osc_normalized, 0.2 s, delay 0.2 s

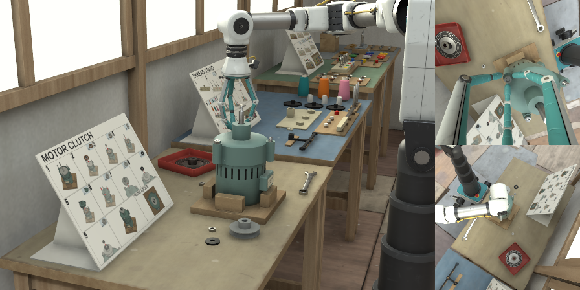R 518 -274 219, 0 1 -100, -52 85 1, 27, tips 0 -20 199, 17 10 199, -17 10 199. Base. Camera 59 1417 696, 28 -91 -29, -96 -29 1

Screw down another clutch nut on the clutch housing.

[0.004, 0.006, 0.000, 0.006, -0.011, 0.628, 0.69, 0.000, 0.000, 0.000, 0.000, 0.000, 0.000, 0.000, 0.000, 0.000, 0.000, 0.000, 0.000]
